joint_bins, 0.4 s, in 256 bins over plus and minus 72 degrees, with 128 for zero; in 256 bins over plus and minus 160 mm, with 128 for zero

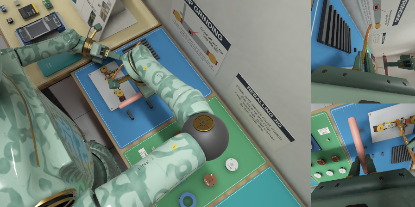R joints 93 2 -114 94 -120 79 73, 387 39 142, 7 0 -100, 0 100 0, 19. L joints -10 23 0 89 129 -56 -25, 415 224 65, 66 -73 -15, -26 -41 87, 9. Torso joints 405. Base. Camera 189 -283 990, 23 29 -93, 84 -55 3

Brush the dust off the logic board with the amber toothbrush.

128 128 128 128 128 128 128 0 131 129 128 124 130 126 129 0 128 128 128 128
